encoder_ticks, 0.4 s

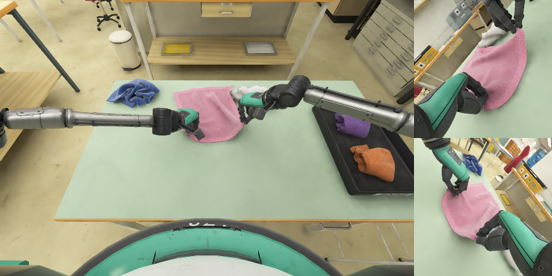R joints 61 54 -80 103 60 -43 14, 490 -138 882, -1 0 -100, 77 64 -1, 0, tips 16 39 126, 22 51 126, 8 52 126, -13 47 122, -28 49 109. L joints 75 39 -109 101 22 -41 74, 482 56 824, 8 -3 -100, -90 43 -8, 0, tips 15 -50 120, 21 -54 125, 4 -58 126, -13 -50 122, -27 -52 109. Torso joints 329. Base. Head 0 54. Camera 93 0 1372, 54 0 -84, 0 -100 0
2739,2665,1140,3221,2732,1563,2202,0,16,39,126,22,51,126,8,52,126,-13,47,122,-28,49,109,2896,2489,803,3197,2302,1581,2891,0,15,-50,120,21,-54,125,4,-58,126,-13,-50,122,-27,-52,109,329,0,0,2048,2048,2667

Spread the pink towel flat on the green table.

2739,2665,1140,3220,2732,1563,2201,0,21,82,100,18,27,113,5,39,119,-13,46,122,-28,49,109,2920,2519,807,3245,2327,1562,2874,0,20,-75,105,20,-34,116,5,-45,120,-13,-49,122,-27,-51,109,329,0,0,2048,2048,2667
